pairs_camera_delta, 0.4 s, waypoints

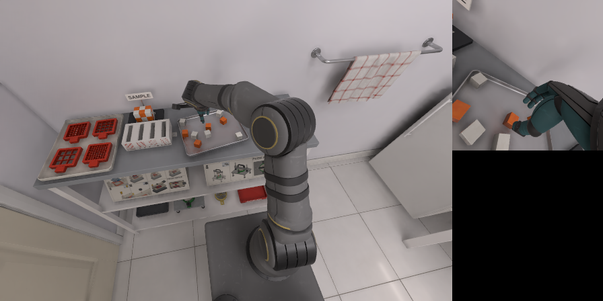R -91 -142 741, 0 59 81, 13 -80 59, 38, tips 12 14 104, 18 64 105, 3 64 105. Base. Camera 595, 0 -59 -81

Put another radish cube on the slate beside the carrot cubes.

position x=-46 y=+45 z=-15 rotation rx=+0.1 ry=+3.5 rz=+4.6 grip=+1 thumb thumb_x=+0 thumb_y=+0 thumb_z=+0 index index_x=+0 index_y=+0 index_z=+0 middle middle_x=+0 middle_y=-1 middle_z=+0 | base forward=+0 left=+0 turn_left=+0.0
